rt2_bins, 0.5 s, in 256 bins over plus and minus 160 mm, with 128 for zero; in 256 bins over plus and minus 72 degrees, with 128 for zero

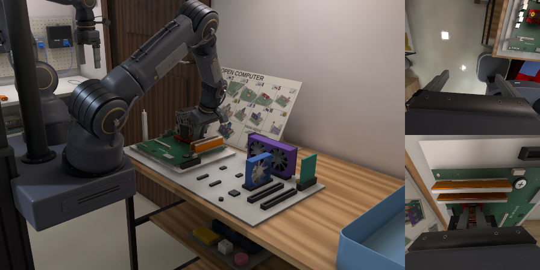R 530 -22 825, 1 38 -93, -100 -5 -2, 15. L 315 348 1073, 0 0 -100, 0 -100 0, 110. Base. Camera -345 -1014 1315, 63 70 -34, 74 -67 0

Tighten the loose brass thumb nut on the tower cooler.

0 128 128 128 128 128 128 186 128 128 128 128 128 128 0 128 128 128
